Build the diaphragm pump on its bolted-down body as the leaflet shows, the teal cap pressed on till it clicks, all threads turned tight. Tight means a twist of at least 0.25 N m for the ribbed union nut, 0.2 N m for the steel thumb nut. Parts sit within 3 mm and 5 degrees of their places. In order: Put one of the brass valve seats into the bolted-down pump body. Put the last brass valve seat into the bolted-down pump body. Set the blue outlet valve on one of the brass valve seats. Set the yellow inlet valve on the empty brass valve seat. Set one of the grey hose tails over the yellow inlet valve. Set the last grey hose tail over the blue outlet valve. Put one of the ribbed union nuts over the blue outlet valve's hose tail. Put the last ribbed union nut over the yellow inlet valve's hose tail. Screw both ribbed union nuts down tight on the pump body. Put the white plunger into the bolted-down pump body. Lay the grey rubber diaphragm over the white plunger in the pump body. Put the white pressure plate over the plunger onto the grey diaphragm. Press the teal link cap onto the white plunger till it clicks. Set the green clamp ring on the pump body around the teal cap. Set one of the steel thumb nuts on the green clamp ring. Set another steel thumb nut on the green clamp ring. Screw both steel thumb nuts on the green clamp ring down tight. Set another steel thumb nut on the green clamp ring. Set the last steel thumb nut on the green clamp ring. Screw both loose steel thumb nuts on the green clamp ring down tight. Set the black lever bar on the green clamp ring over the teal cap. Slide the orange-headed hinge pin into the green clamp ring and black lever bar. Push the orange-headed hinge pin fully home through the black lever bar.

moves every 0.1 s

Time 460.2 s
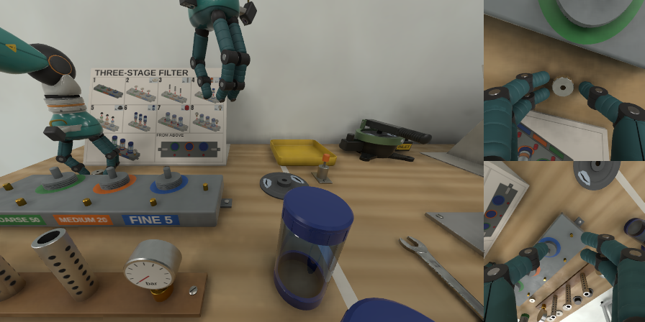C525 R489500324500600500570500429039t500471645i512528647m488528647e552446286 L403547340500600500404500473035t500526645i512474646m488474647e390466271 E500525

Lt500496500i500504500m500505500
Lt500496500i500504500m500504500
Lt500496500i500504500m500504500
Lt500496500i500504500m500505500
Lt500496500i500504500
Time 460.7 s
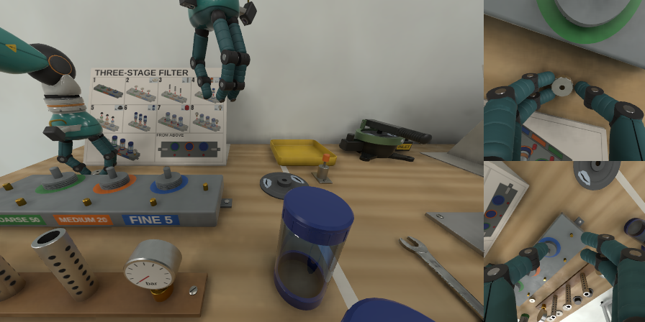C525 R489500324500600500570500429039t500471645i512528647m488528647e552446286 L403547340499600500404499473023t500521645i512481646m488482646e390466271 E500525

Lt500496500i500504500m500504500
Lt500495500i500504500m500505500
Li500505500m500505500
Lt500499500i500501500m500501500
L501501500t500496499i500502499m500502499
Lt500493497i500504498m500504498
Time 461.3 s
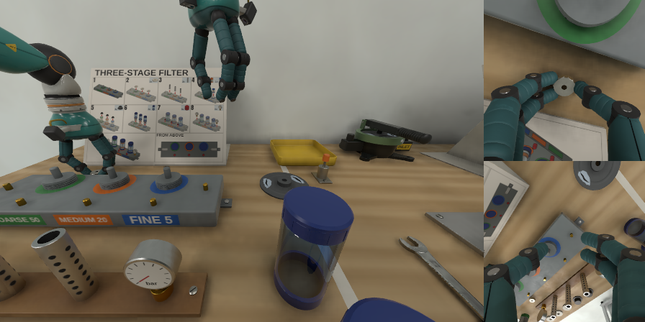C525 R489500324500600500570500429039t500471645i512528647m488528647e552446286 L403547340499600500404499473018t500520646i512484647m488485647e391466271 E500525

L500501500500500499500t500490496i500506497m500506497
Li500506498
Li500507498m500506498
hold
hold
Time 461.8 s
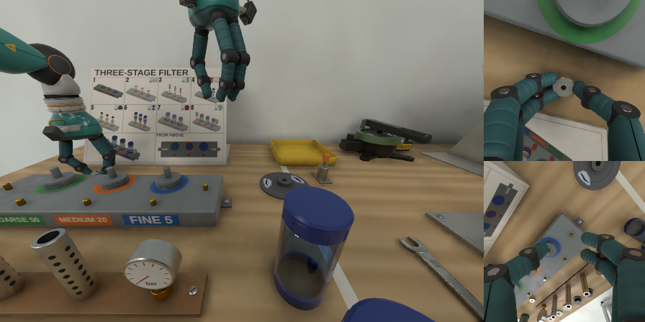C525 R489500324500600500570500429039t500471645i512528647m488528647e552446286 L403547340500600500404500473016t500518645i512484646m488486646e390466270 E500525

L500485500
L500468500500501500500
L500454500500505500500
L500448499500511500500
L502445499500520500500
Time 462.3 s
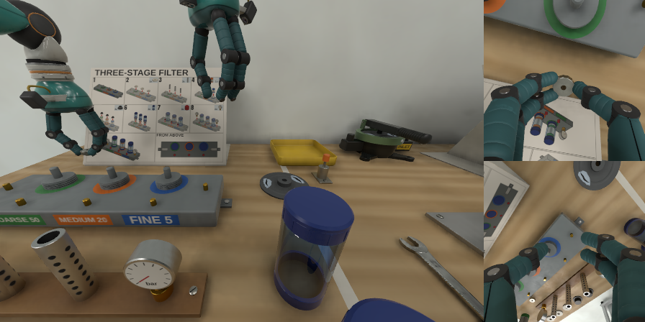C525 R489500324500600500570500429039t500471645i512528647m488528647e552446286 L403529340500600500402500481016t500518645i512484646m488486646e388457268 E500525

L506446497500527500500
L517454489500531500500
L529463480500533500500
L538474474500531501500
L542482471500529500500
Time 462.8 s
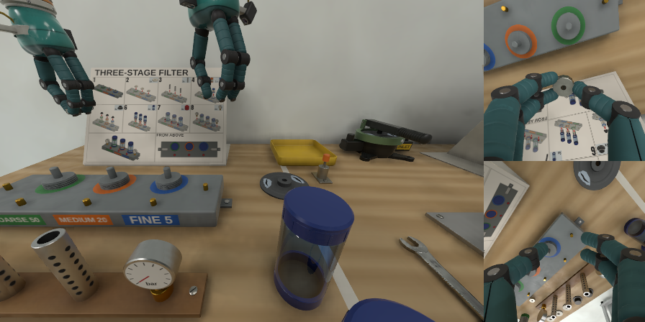C525 R489500324500600500570500429039t500471645i512528647m488528647e552446286 L412507334500600501405500532016t500518645i512484646m488486646e386446263 E500525

L542486471499527500500
L540488474499524500500e503489498
L534490478500520500500
L525492483500515499500
L513497491499509499500
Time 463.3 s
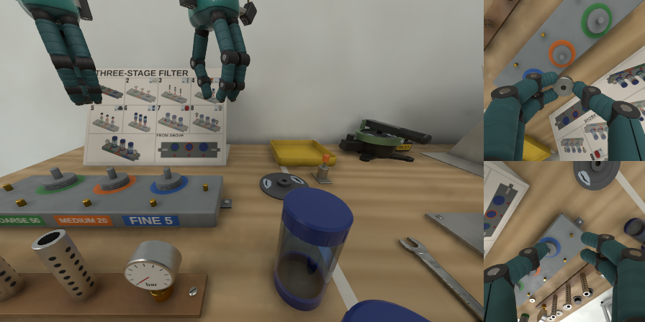C525 R489500324500600500570500429039t500471645i512528647m488528647e552446286 L434500320500600501431499572016t500518645i512484646m488486646e386442262 E500525

hold
L500500500
hold
hold
B500503506
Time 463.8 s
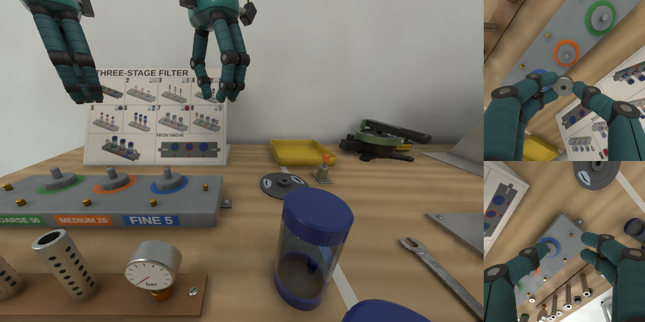C525 R489500324500600500570500429039t500471645i512528647m488528647e552446286 L435500319500600500433500574016t500518645i512484646m488486646e387442262 E500525

B499509516
B498515528
B497521538
B497526547
B496529554
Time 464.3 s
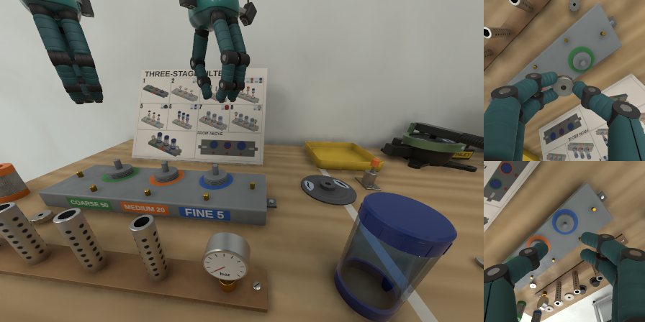C525 R489500324500600500570500429039t500471645i512528647m488528647e552446286 L435500319500600500433500574016t500518645i512484646m488486646e387442262 E500525

B495531560
B495533563
B495534564
B495534563
B495532560
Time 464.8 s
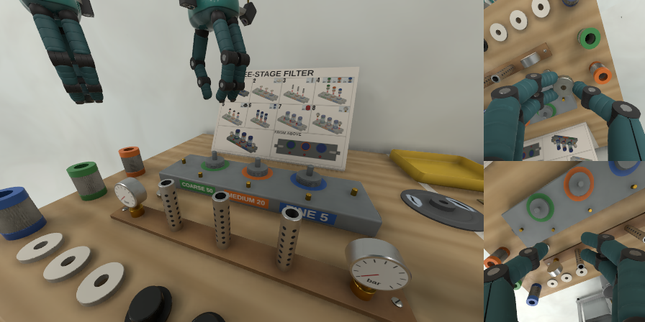C525 R489500324500600500570500429039t500471645i512528647m488528647e556446285 L435500319501600500433500574016t500518645i512484646m488486646e390442265 E500525

B495529554
B496525547
B497521538
B498515529
B499509517
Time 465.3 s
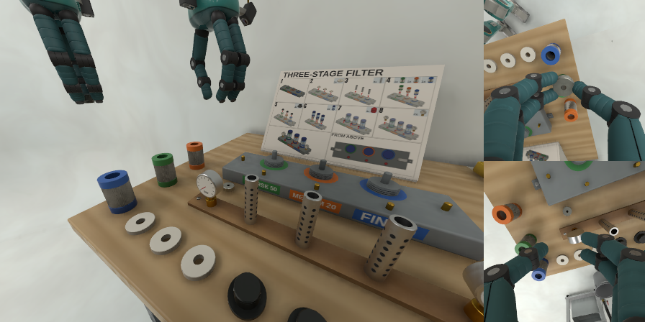C525 R489500324500600500570500429039t500471645i512528647m488528647e554446285 L435500319501600500433500574016t500518645i512484646m488486646e388442263 E500525

B500503507
hold
hold
hold
hold
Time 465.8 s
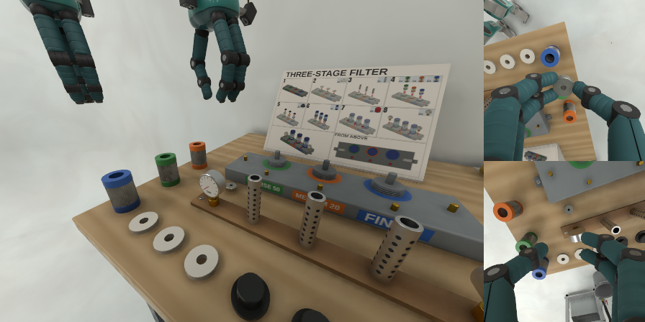C525 R489500324500600500570500429039t500471645i512528647m488528647e552446286 L435500319500600500433500574016t500518645i512484646m488486646e387442262 E500525

hold
hold
R501503500
R504516501
R509532502
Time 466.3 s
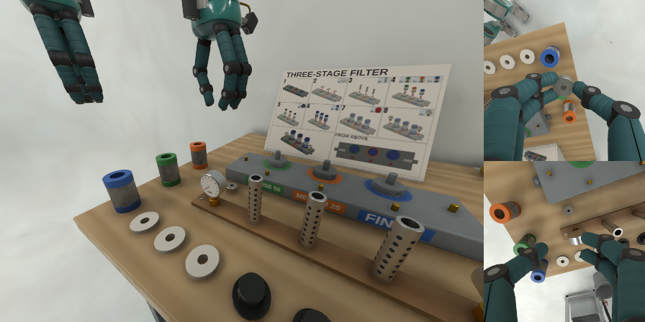C525 R490505324500600500570500429039t500471645i512528647m488528647e553448286 L435500319500600500433500574016t500518645i512484646m488486646e387442262 E500525

R511546502
R511554502
R507554501
R503549500
R501539500
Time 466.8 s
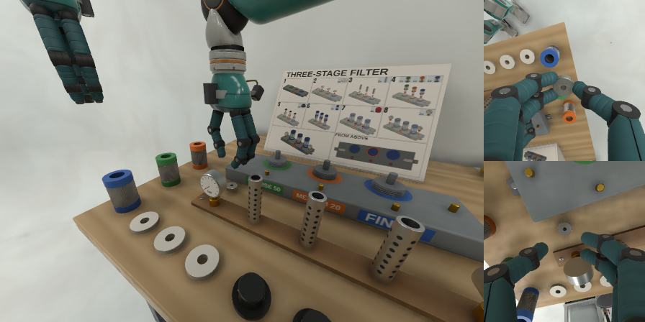C525 R494532325500600500570500429039t500471645i512528647m488528647e557462288 L435500319500600500433500574016t500518645i512484646m488486646e387442262 E500525

R500528501
R500514500 Lt500493498
hold
hold
R500500500
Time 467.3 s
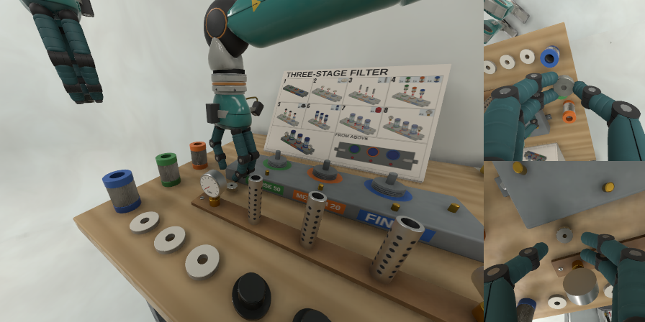C525 R494538325500600500570500429039t500471645i512528647m488528647e557466288 L435500319500600500433500574016t500518645i512485646m488486646e387442262 E500525

R500502500t500501500i500499500m500499500
R499510500500499500500t500504499i500496499m500497499
R499519500t500501500i500499500m500499500
R499519501t500503499i500497499m500497499
R500515501t500499500i500500501m500500501
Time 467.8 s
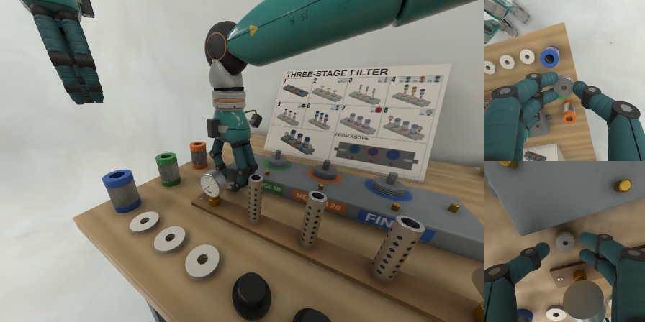C525 R494545325500600500571500429035t500474645i512526646m488526646e556470288 L435500319500600500433500574016t500518645i512485646m488486646e387442262 E500525

R500506500
R500499499i500501500m500501500
hold
R500500500
hold
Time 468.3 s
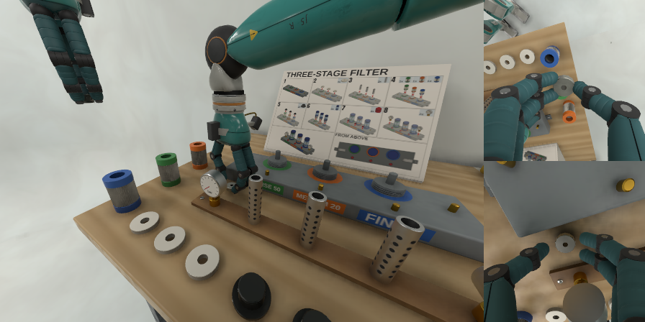C525 R494545325500600500571500429036t500473645i512526646m488526646e556470288 L435500319500600500433500574016t500518645i512485646m488486646e387442262 E500525

R500501500t500503500i500496500m500496500
R500501500
Rt500504500i500496500m500496500
Rt500504500i500496500m500496500
Ri500496500m500496500
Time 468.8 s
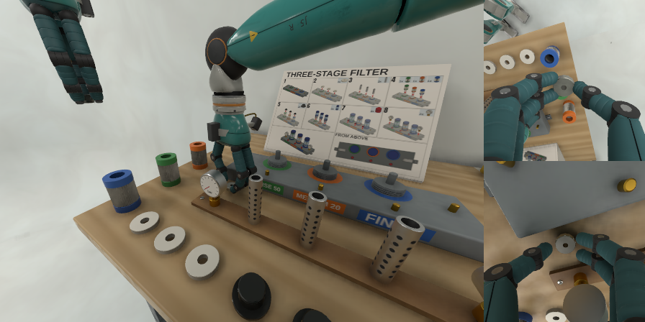C525 R494546325500600500571500429027t500477645i512521646m488521646e556470288 L435500319500600500433500574016t500518645i512485646m488486646e387442262 E500525

Rt500503500i500496500m500496500
Rt500503500i500496500m500496500
Rt500503500i500496500m500496500
Rt500503500i500496500m500496500
Rt500503500i500496500m500496500
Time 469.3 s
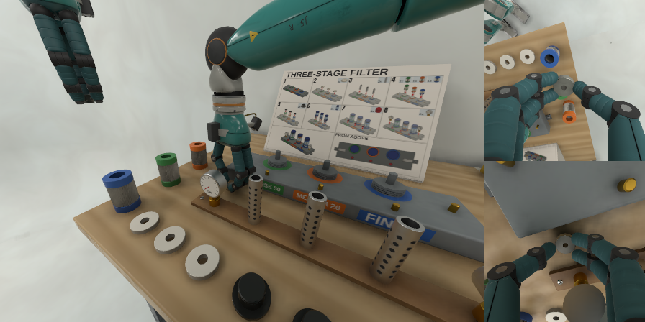C525 R494546325500600500571500429017t500482645i512516646m488516646e556470288 L435500319500600500433500574016t500518645i512485646m488486646e387442262 E500525

Rt500503500i500496500m500496500
Rt500503500i500495500m500496500
Rt500503501i500495500m500496500
Rt500499501i500501500m500495500
R500501500m500495500
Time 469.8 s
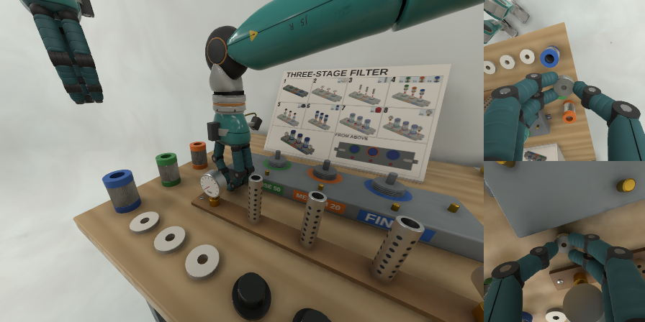C525 R494545325500600500571500429012t500484646i512513647m488512647e556470288 L435500319500600500433500574016t500518645i512485646m488486646e387442262 E500525

Rt500498500m500495500
Rt500503499i500497499m500498499
Rt500507498i500494499m500497498
Rt500511497i500491498m500494497
Rt500509497
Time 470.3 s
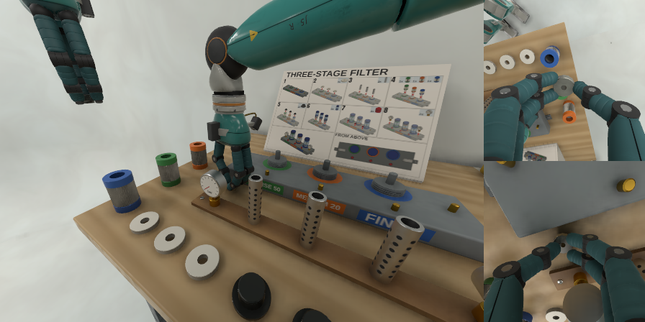C525 R494545325500600500571500429006t500487645i512510646m488510646e556470288 L435500319500600500433500574016t500518645i512485646m488486646e387442262 E500525

Ri500495498
hold
hold
R500500500
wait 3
R500501500t500505498i500496498m500496498
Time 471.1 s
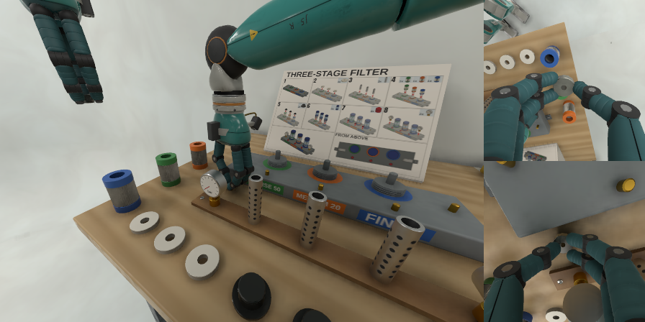C525 R494545325500600500571500429006t500487645i512510646m488510646e556470288 L435500319500600500433500574016t500518645i512485646m488486646e387442262 E500525

R500501500500501500500t500498499i500503499m500503499
Rt500489500i500512500m500513500
R500501500t500485501i500517501m500517501
Rt500486501m500515501
R500499500
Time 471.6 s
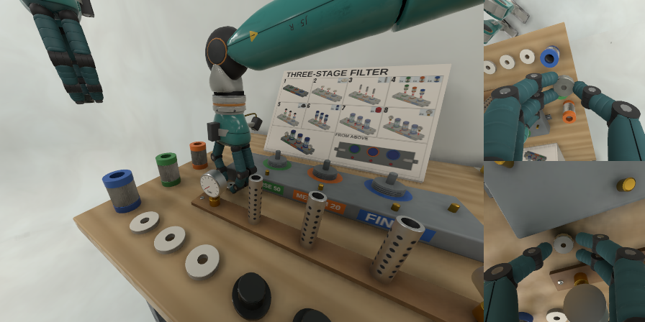C525 R494546325500600500570500429032t500475645i512524647m488524647e556470288 L435500319500600500433500574016t500518645i512485646m488486646e387442262 E500525

R500491500
R500483500500500499500
R500482500
R500486500
R500492500500501500500
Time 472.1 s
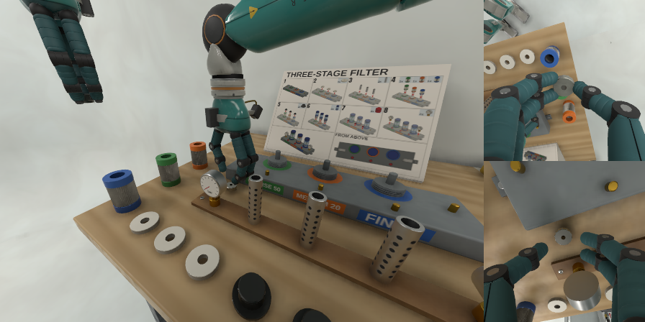C525 R494539325501600500570500429039t500471645i512527647m488527647e556466288 L435500319500600500433500574016t500518645i512485646m488486646e387442262 E500525

hold
hold
hold
R499506501500499500500t500501500i500498500m500498500
R498516501t500505499i500496499m500496499
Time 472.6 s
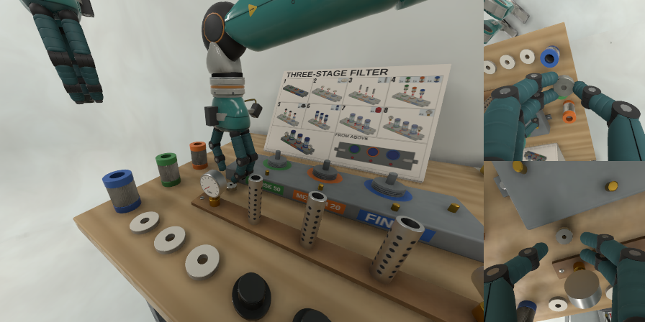C525 R493540325501600500570500429038t500471645i512527647m488527647e556467288 L435500319500600500433500574016t500518645i512485646m488486646e387442262 E500525

R499521501500499501500t500501500i500499500m500498500
R499519501t500504499i500496499m500496499
R500513500500500500500t500499500i500501500m500501500
R500502500t500499500
R500497500t500498501
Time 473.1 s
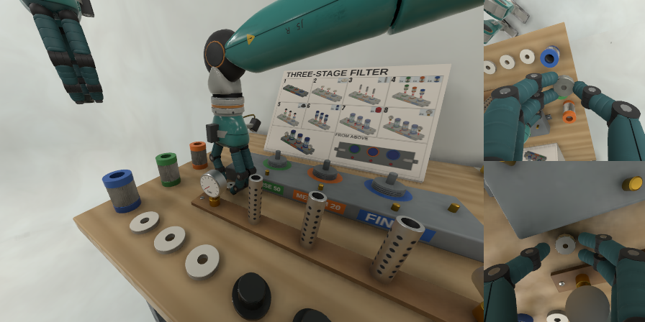C525 R493546326500600500570500429035t500473645i512525646m488525646e555471288 L435500319500600500433500574016t500518645i512485646m488486646e387442262 E500525

R500498500t500499501
R500501500
hold
R500501500t500505500i500496500m500496500
hold
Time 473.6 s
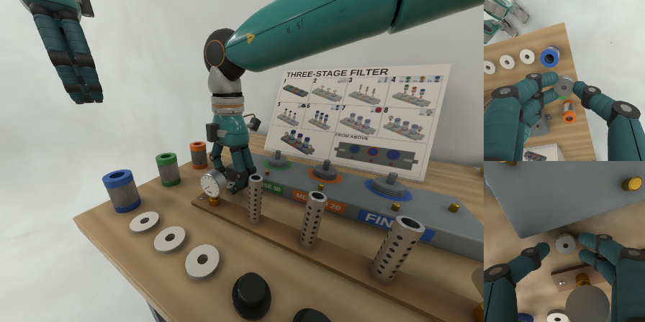C525 R493546326500600500570500429033t500475645i512524646m488524646e555471288 L435500319500600500433500574016t500518645i512485646m488486646e387442262 E500525

Rt500505500
Rt500505500i500496500m500496500
Rt500505500i500496500m500496500
Rt500505500m500496500
Rt500505500i500496500m500496500
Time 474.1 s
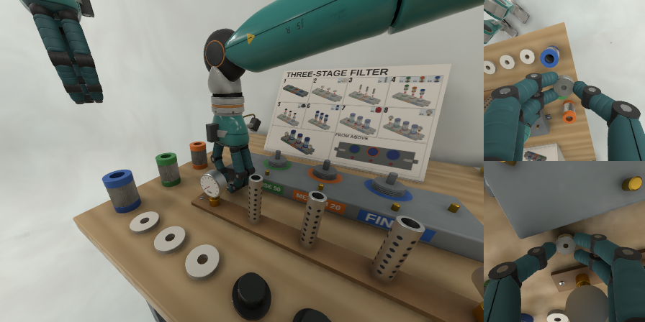C525 R493546326500600500570500429021t500481645i512519646m488519646e555471288 L435500319500600500433500574016t500518645i512485646m488486646e387442262 E500525

Rt500505500i500496500m500496500
Rt500501500m500496500
R500501500i500501500m500499500
Rt500504498i500498499
Rt500507498i500496499m500498499
